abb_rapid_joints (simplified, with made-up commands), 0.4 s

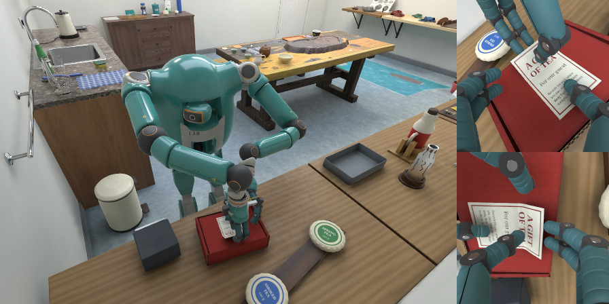R joints 93 21 -67 48 81 -89 44, 595 -34 98, 1 0 -100, 100 2 1, 24, tips 0 -19 145, 12 22 147, -12 22 146. L joints 57 39 -56 111 -162 59 -59, 550 4 92, 71 -41 -57, -65 -70 -30, 80, tips 0 49 146, 12 -48 146, -12 -48 147. Torso joints 469. Base. Camera 1027 -243 797, -73 30 -62, 36 93 2
T_ROB_R: MoveAbsJ [93.3,21.2,-67.2,48.2,80.6,-88.7,44.2], v10, fine, tool0;
T_ROB_R: g_MoveTo 23.7;
T_ROB_R: Set_thumb [0.0,-18.9,145.4];
T_ROB_R: Set_index [11.5,21.7,146.6];
T_ROB_R: Set_middle [-11.5,22.1,146.5];
T_ROB_L: MoveAbsJ [57.3,38.8,-55.8,110.5,-161.5,59.3,-59.3], v10, fine, tool0;
T_ROB_L: g_MoveTo 79.5;
T_ROB_L: Set_thumb [0.0,48.9,145.6];
T_ROB_L: Set_index [11.5,-47.5,146.3];
T_ROB_L: Set_middle [-11.5,-47.9,146.7];
Set_torso [469.1];
Set_base [0.0,0.0,0.0];

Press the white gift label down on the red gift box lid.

T_ROB_R: MoveAbsJ [92.3,24.9,-70.7,57.0,76.6,-81.8,50.2], v100, fine, tool0;
T_ROB_R: g_MoveTo 19.9;
T_ROB_R: Set_thumb [0.0,-18.6,145.3];
T_ROB_R: Set_index [11.5,17.7,146.6];
T_ROB_R: Set_middle [-11.5,17.9,146.5];
T_ROB_L: MoveAbsJ [57.2,38.4,-56.5,109.9,-162.1,59.6,-59.6], v20, fine, tool0;
T_ROB_L: g_MoveTo 87.5;
T_ROB_L: Set_thumb [0.0,56.7,144.7];
T_ROB_L: Set_index [11.5,-47.9,146.3];
T_ROB_L: Set_middle [-11.5,-47.9,146.4];
